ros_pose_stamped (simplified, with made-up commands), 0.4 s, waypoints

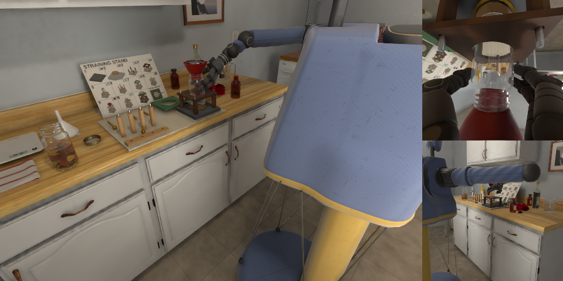R 664 -153 1077, 38 76 -53, -89 45 2, 77, tips 0 -51 176, 15 49 178, -15 48 178. Base. Camera -36 776 1426, 48 -71 -52, -84 -54 -2
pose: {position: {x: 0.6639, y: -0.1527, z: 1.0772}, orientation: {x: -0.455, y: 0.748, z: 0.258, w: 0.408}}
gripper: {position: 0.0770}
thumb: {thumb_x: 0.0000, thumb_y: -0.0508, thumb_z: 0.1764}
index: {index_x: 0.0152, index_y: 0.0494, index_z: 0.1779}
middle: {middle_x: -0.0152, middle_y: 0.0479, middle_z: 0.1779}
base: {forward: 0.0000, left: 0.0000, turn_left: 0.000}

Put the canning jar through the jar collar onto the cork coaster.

pose: {position: {x: 0.6637, y: -0.1529, z: 1.0674}, orientation: {x: -0.455, y: 0.748, z: 0.258, w: 0.408}}
gripper: {position: 0.0620}
thumb: {thumb_x: 0.0000, thumb_y: -0.0142, thumb_z: 0.1676}
index: {index_x: 0.0152, index_y: 0.0186, index_z: 0.1720}
middle: {middle_x: -0.0152, middle_y: 0.0172, middle_z: 0.1720}
base: {forward: -0.0002, left: 0.0001, turn_left: 0.000}
